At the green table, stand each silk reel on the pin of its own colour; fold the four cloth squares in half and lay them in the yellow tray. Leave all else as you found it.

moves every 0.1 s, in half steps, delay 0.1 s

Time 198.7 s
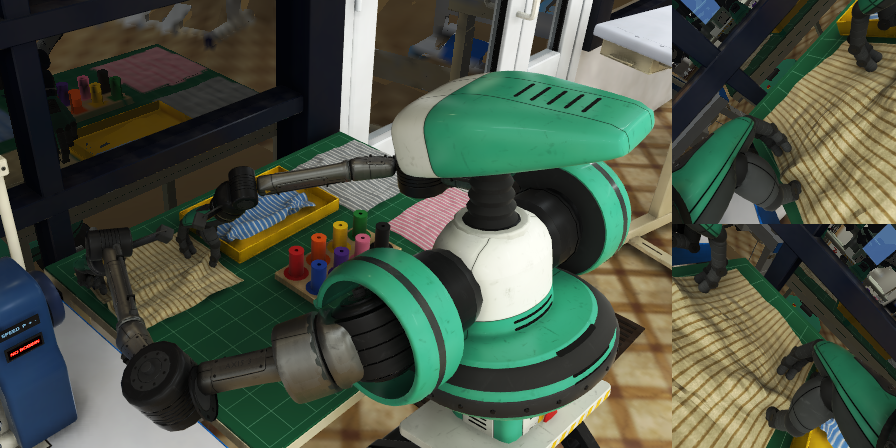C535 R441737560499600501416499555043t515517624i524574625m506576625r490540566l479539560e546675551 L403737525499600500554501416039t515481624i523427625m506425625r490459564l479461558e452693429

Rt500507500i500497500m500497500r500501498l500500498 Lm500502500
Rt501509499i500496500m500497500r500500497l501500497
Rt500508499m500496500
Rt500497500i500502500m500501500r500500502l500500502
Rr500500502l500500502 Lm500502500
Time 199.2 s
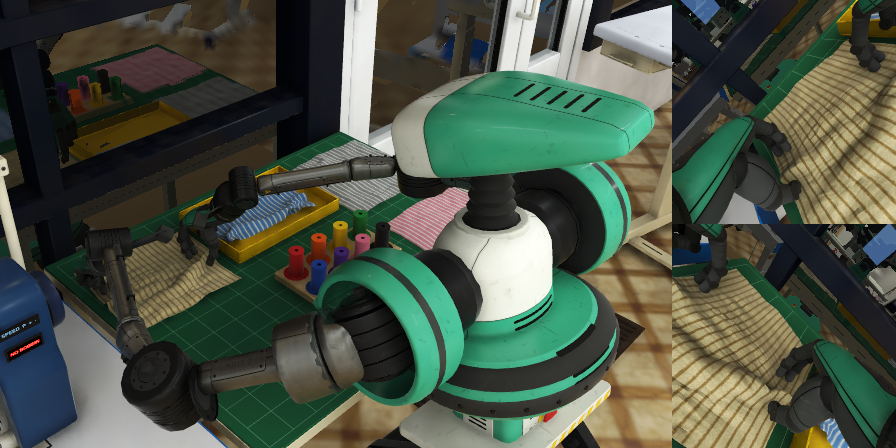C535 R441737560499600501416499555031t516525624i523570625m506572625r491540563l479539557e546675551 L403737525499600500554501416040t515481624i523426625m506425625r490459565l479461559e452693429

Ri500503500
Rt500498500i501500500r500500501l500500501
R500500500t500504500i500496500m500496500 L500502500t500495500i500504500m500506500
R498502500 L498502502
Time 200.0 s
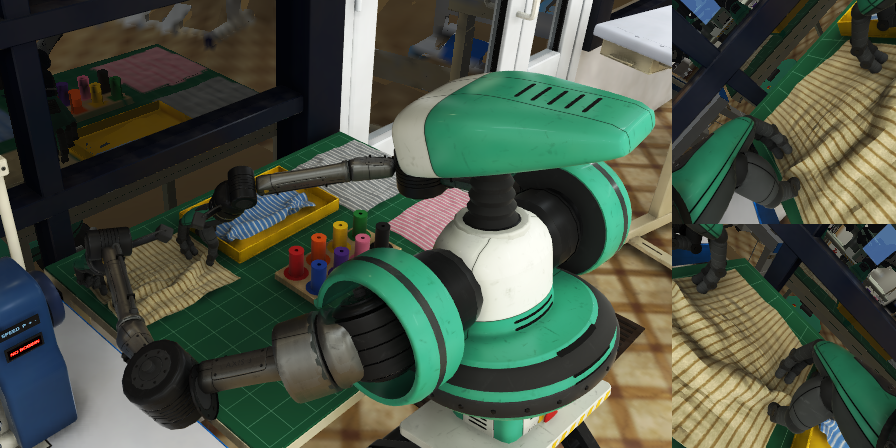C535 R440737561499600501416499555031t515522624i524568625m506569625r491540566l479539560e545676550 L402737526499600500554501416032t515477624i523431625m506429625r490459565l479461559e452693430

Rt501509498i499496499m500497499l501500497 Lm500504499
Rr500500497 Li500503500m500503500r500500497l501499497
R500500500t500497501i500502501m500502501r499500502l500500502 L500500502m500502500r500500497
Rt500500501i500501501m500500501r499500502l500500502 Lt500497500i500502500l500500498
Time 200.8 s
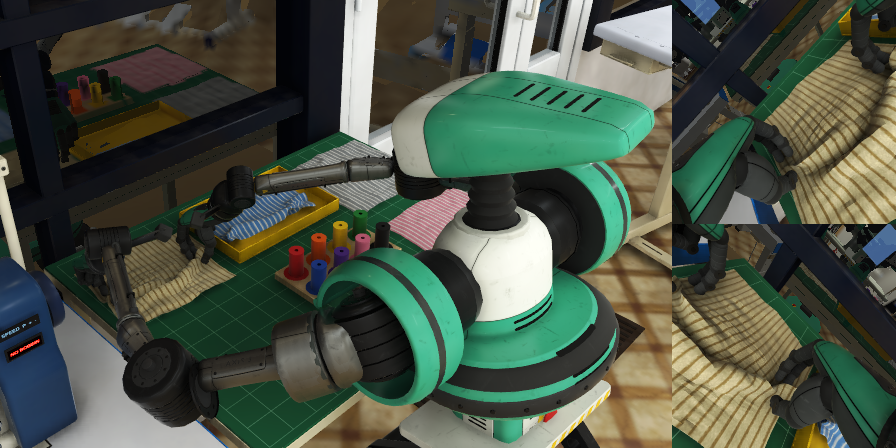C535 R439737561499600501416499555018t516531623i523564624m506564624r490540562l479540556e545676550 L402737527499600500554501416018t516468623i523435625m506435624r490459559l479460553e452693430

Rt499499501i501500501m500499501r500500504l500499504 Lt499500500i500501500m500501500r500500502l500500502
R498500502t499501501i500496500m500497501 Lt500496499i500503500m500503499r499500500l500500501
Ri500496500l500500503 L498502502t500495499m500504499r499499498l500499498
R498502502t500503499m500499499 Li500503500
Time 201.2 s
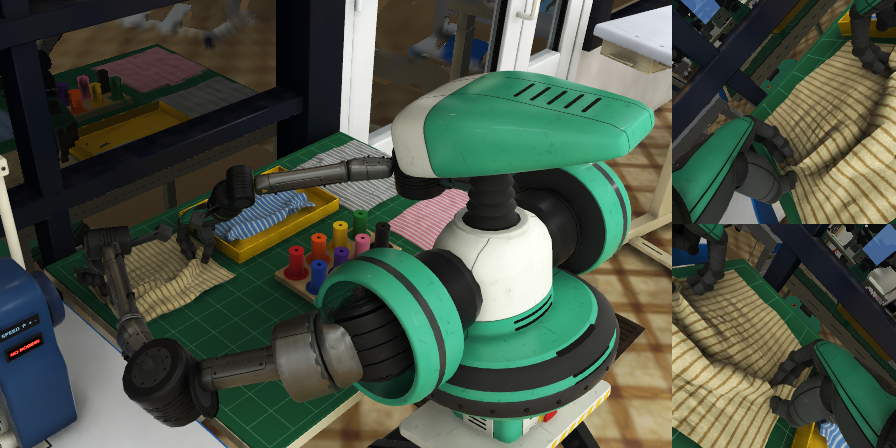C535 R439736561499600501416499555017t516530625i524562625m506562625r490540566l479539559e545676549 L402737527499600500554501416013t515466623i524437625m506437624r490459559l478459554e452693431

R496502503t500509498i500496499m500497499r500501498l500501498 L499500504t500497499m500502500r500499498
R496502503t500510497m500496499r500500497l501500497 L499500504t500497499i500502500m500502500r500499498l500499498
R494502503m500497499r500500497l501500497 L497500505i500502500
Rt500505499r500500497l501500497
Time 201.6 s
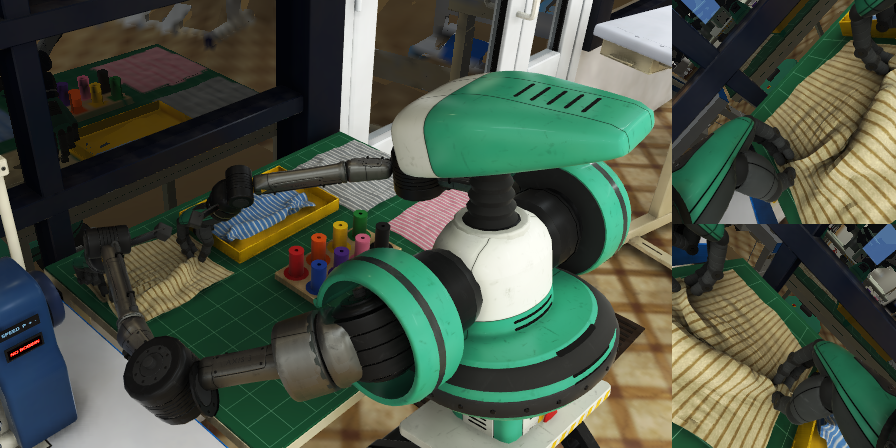C535 R439737562499600501417499555006t516538623i524559624m506559624r490540563l479539557e544676549 L401737527499600500554500416008t515463622i523440624m506440624r490457557l478458552e452693431

Rt500502500r500500497 L498500502t500498500i500501500m500501500
R498500500r500500497l500500498 Lm500501500
Rt500500501r500500497l500500498
Rt500499501m500500501r500501498l500501499 Lt500498500i500501500m500502500
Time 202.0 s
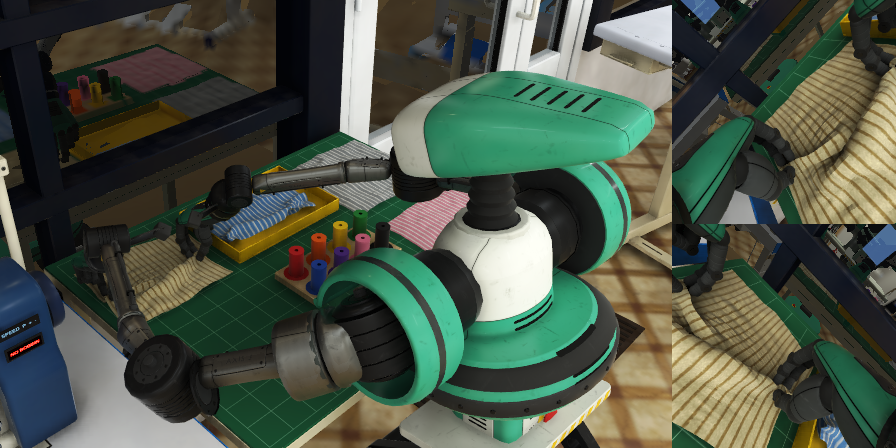C535 R438737562499600501416499555004t515539623i524558624m506559624r490540560l479539554e544676548 L401737528499600500554500416005t516462622i523442624m506441624r490457556l478458551e452693432

Rt500498500r499502500
Rt500498500i500500501r499501501l500500501 Lt500499500
Rr500500502l500500502 Lt500500501l501501501
R500500500t500498501r500500503l500499502 Lt500501501m500500501r500501502l501501502
Rt500498501i500501500r500500503l500500502 L500502500t500502501i500499501m500499501r500501503l501501503
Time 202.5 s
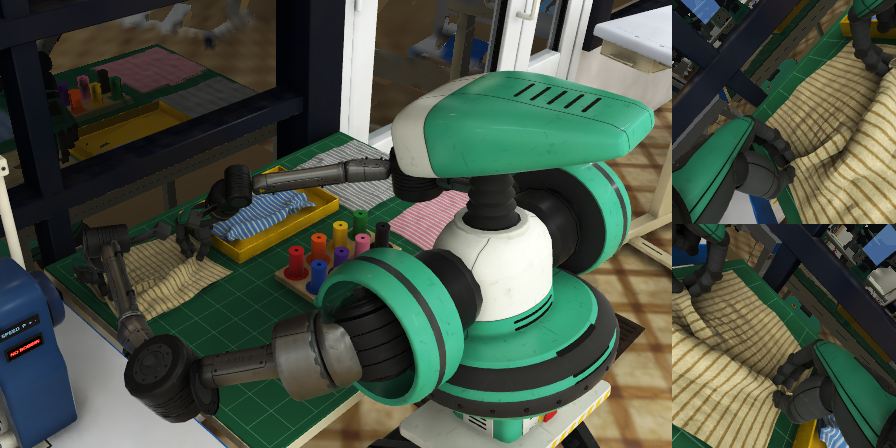C535 R438737562499600501416499555005t515538623i523558625m506559625r490541560l478540555e544676548 L401737528499600500554501416003t516461623i523443624m506443624r490457557l478458552e452693432

Rl501500502 Li500500501r500501503l501501503
Lr500501503l500501503
Rr500499501 Lr500501503
Rl500499501 Ll500501502
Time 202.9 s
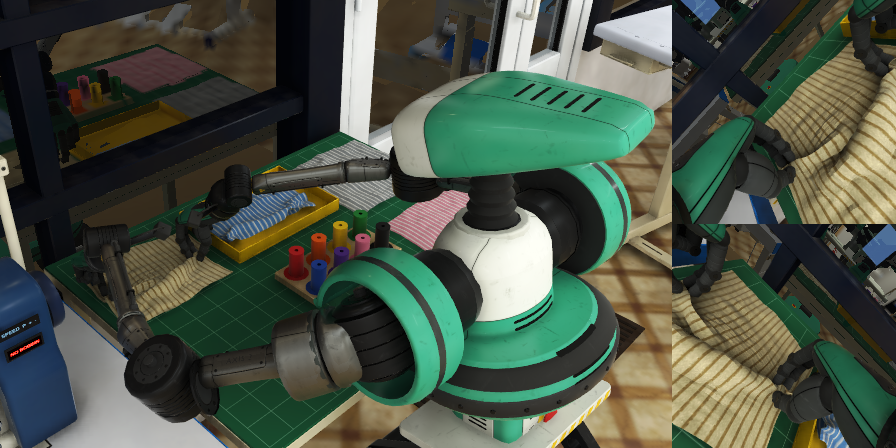C535 R438737562499600501416499555006t515537623i523558625m506559625r490541563l479540557e544676548 L401737528499600500554501416004t516462623i523443625m506442625r490459562l478460556e452693432

Rt500503499i500498499m500498499 Lt500497499i500502499m500503499r500500502
Rt501510496i499494498m500495498r500501499l500500499 Lt501490497i499505498m500506498r500500499l501500500
Rt502517493i499491497m499492496r500500497l501500497 Lt502483493i498509496m499509496r500499497l501499498
R498500502t502516494r500500497 Lt502483493
Rr500500497l501501498 L498502502i499507498r500500497l500499498
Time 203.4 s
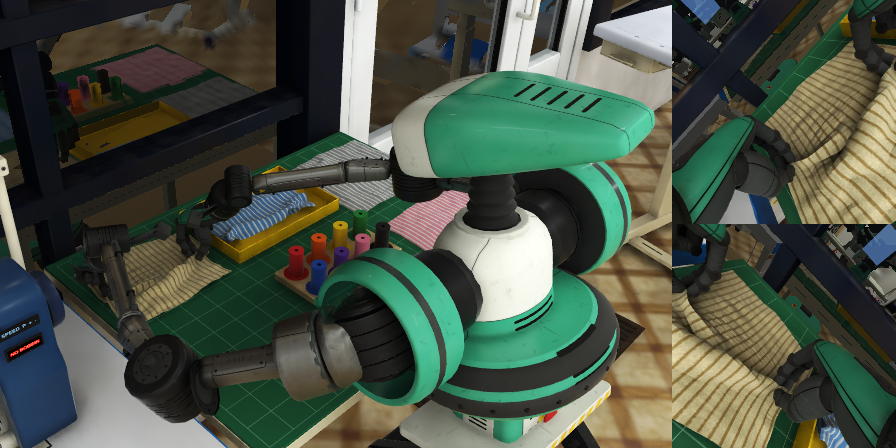C535 R438737562499600501416499555000t515541622i523556624m506556623r490541562l479539556e544676548 L401737528499600500554501416000t516459623i523445624m506446624r490459561l479460556e452693432

Rr500500497l500501498 Lr500499497l500499498
Rt502515494m500493498l500500498 Ll500499498
Ri498493498r500501497l500500498 L498504502t502484494m500506498r500499498l500499498
R498500502l500501498 Li499507497r500499498l500499498
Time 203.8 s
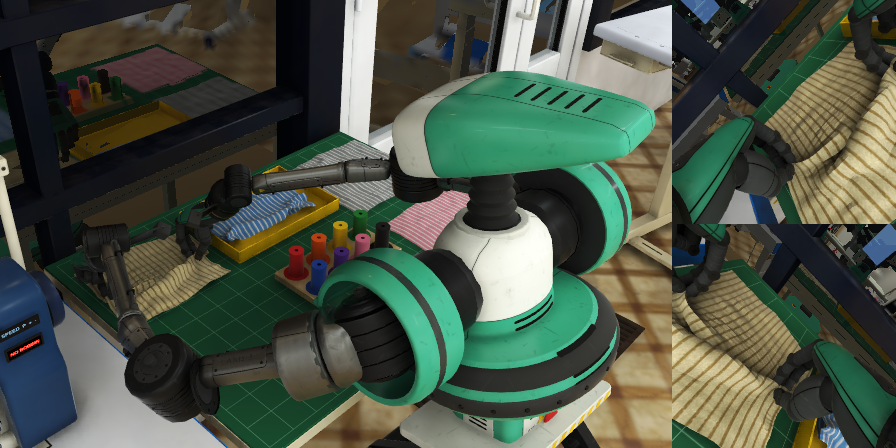C535 R438737562499600501416499555000t515541622i524556624m505556623r490540559l479540553e543676548 L401737528499600500554500416000t516458622i523446624m505447623r490458558l478459553e452692432

Rt502516494i498492498m500493497
Ri498492497r499501499l500501499 Lt501484494i498508497m500506497
R498502500t502517493m500493497l500501499 Lm500507497
Ri499491497m500492497r500501499 L498504502
Rr500501499 Lt502484493i499509497
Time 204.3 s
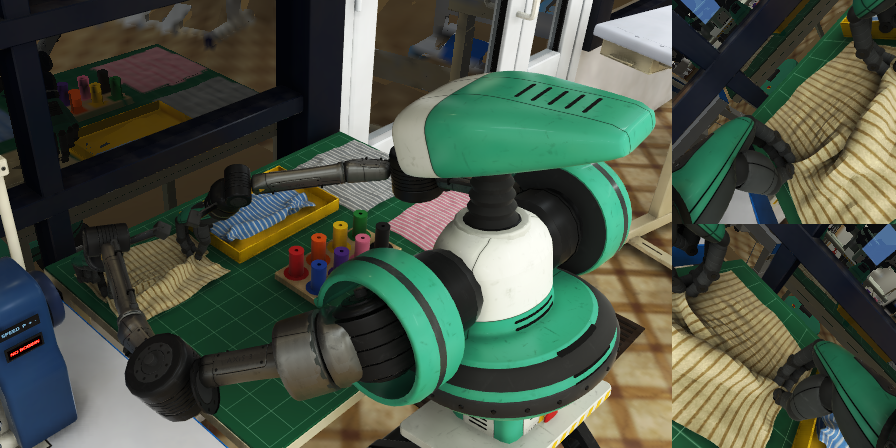C535 R438737562499600501417499555000t515541623i523555625m506555624r490542556l478542551e543676548 L401737528499600500554500416000t516458623i523445625m506447624r490457556l478458551e452692433

Rt502518493
Rm499492496 Lt502483493
hold
R500500500t502519492i498491496m499491496 L500502500i498509496m499507496
R498496500 L500500500
R498492500 L498494500
R500486500 L498488500
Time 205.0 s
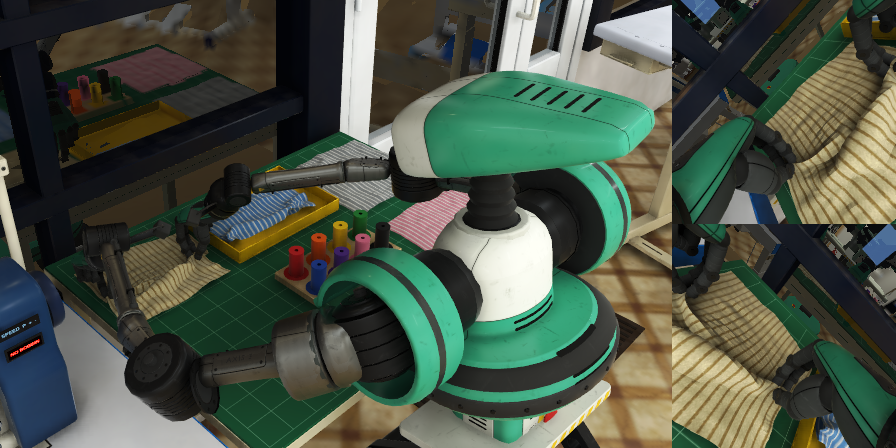C535 R438736562499600501416499555000t516541623i524554625m506555625r490543556l478542551e543676548 L401737528499600500554500416000t516457623i524446625m505449623r490457556l478458551e452692433

R500482500 L500482500
R500480502 L502480500
R502480500 L500478500
R502480500i497491497 L500480500m500503499
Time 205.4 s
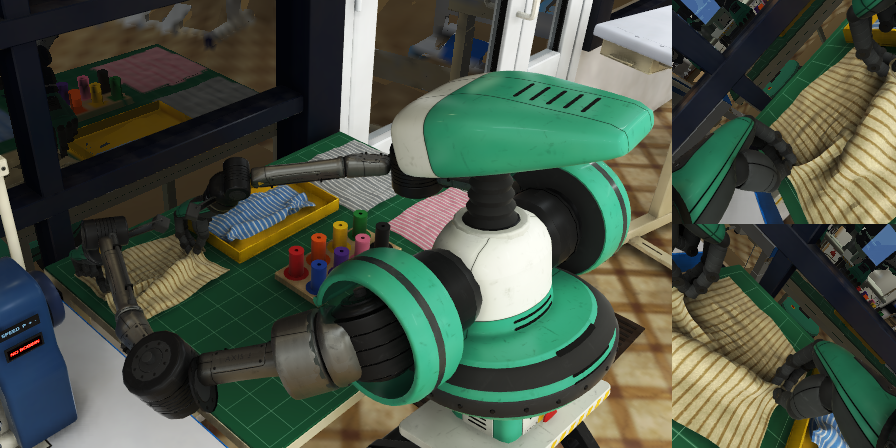C535 R438732562499600501416499555000t516541623i524554625m506554624r490543556l478542551e544674549 L401733528499600500554500416000t516451621i524447624m505452622r490457556l478458551e452691433

R500480500 L500480500
R500480500 L500478500
R500480500 L500478500
R500482500 L500482500
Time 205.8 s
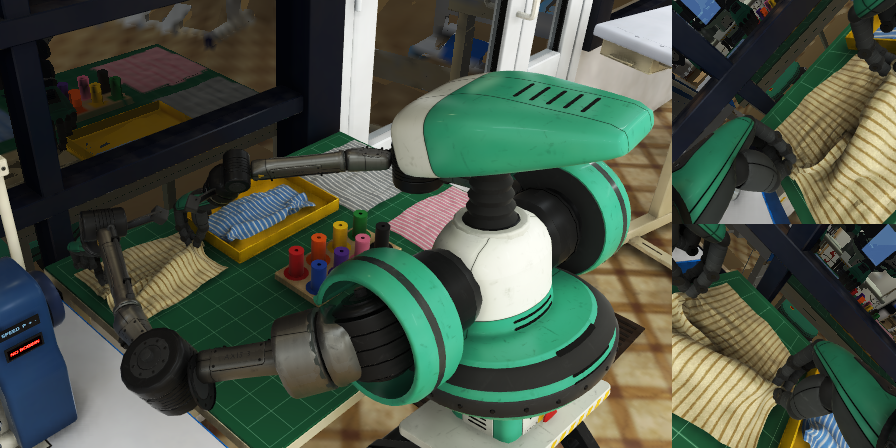C535 R438728562499600501416499555000t515541623i523554625m506553624r490543556l478542551e544672549 L401728528499600500554501416000t516451621i524447624m505452622r490457556l478458551e451690433

R500484500 L500486500t501493497i498506498m501502499r499499499l500500499
R500488500 L500488500t500502501i499502500m501497502r499499498l500499498
Lt499507502i500500501m500495503r500500499l500500499
L500496500t499506501r500501502l501501502
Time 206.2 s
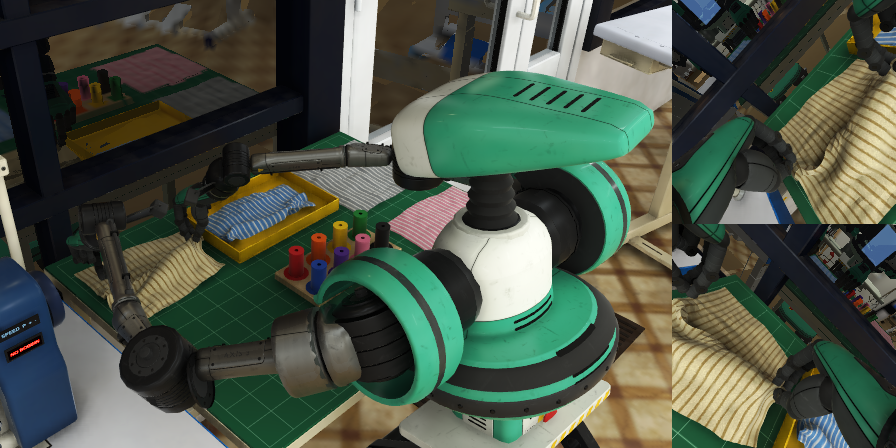C535 R437725562499600501416499555000t515541623i523554625m506553624r490543556l478542551e544670550 L401726528499600500554500416000t516454622i524446625m506450623r490457554l478457550e451689433

Lr500501504l501502504
Lm500499500r500501504
Lt500497499i499502499m500502499
L502500500t500499500i500500499m500499499r500500502l501500502
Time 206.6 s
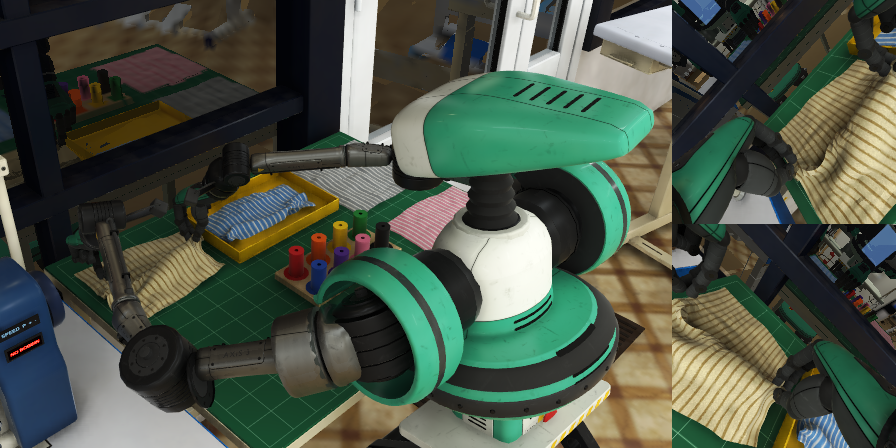C535 R437725562499600501416499555000t515541623i523554625m506553624r490543556l478542551e544670550 L401726528499600500554500416000t515458622i524447626m505447625r490458559l478459553e451689433

R500498500 Lt500510502i501490501m501489501r500502503l501502503
L502500502t500521502i501482501m501480501r500502504l500501503
L504502501500502500500t500523502i500481500m501480501r500500502
L504502501i499487499m500488500r500500502l500500502
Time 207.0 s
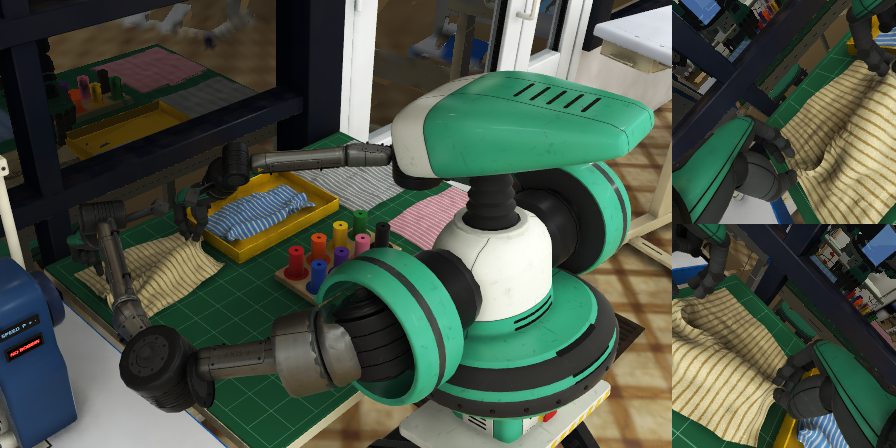C535 R437725562499600501416499555000t515541623i523554625m506553624r490543556l478542551e544670549 L401726529499600500554500416022t515471624i525434626m506433625r490460562l478461556e451689433

L504504501t500507500r500500502
L507504503r500500502l500500502
L507506503500502500500r500500502
L507506503l501500501
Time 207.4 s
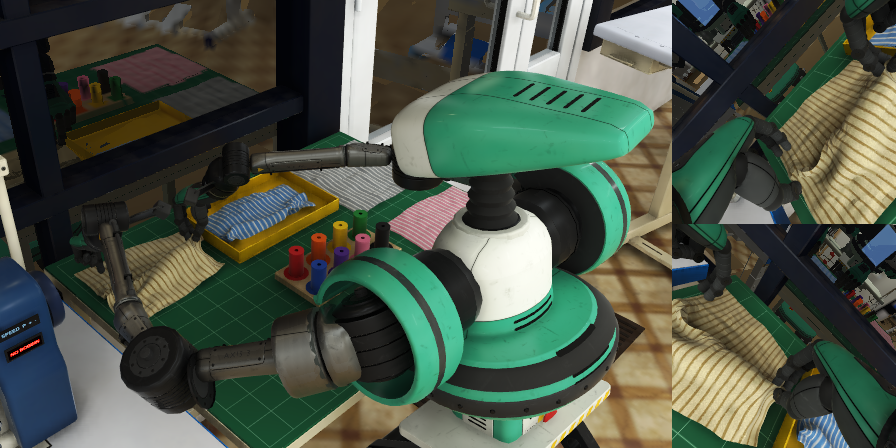C535 R437725562499600501416499555000t515541623i523554625m506553624r490543556l478542551e544670549 L402727529499600500553500415041t515482624i524425625m506425625r490459565l478461559e451689433

L507508503500502500500
L505510503
L505510503
L504512501
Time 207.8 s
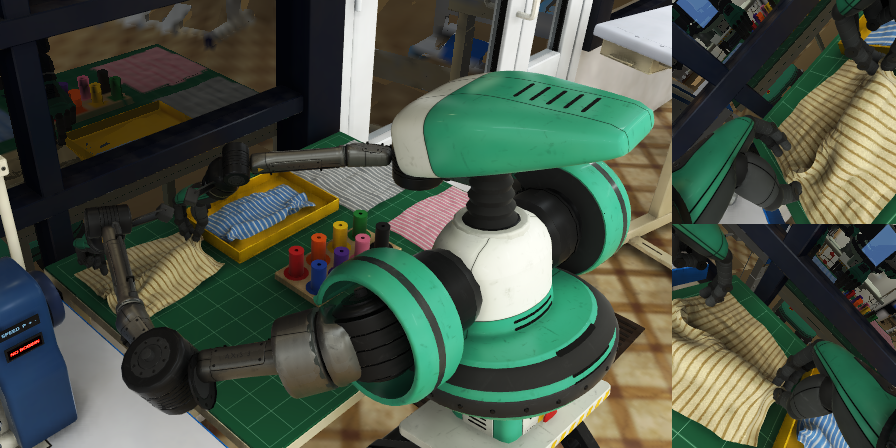C535 R437725562499600501416499555000t515541623i523554625m506553624r490543556l478542551e544670549 L403729530499600500552500414042t515482624i524425625m506425625r490460566l479461559e451690433

L502512500500502500500
L502512500
L502512500
L500514500
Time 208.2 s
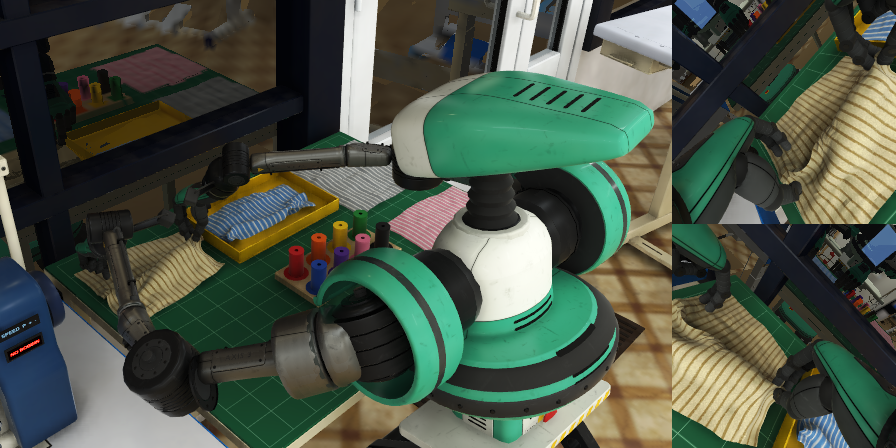C535 R437725562499600501416499555000t515541623i523554625m506553624r490543556l478542551e544670549 L404732530499600500551500414042t515482624i524425625m506425625r490460566l479461559e452691433

L500514500
L500512500
L500510500
L502510500
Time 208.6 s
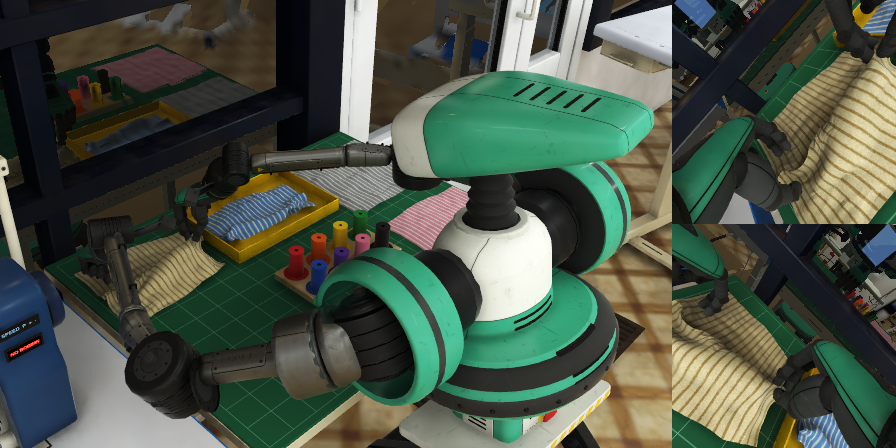C535 R437725562499600501416499555000t515541623i523554625m506553624r490543556l478542551e544670549 L403735530499600500551500414042t515482624i524425625m506425625r490460566l479461559e452692434

L502510500
L500508500
L500506500
hold
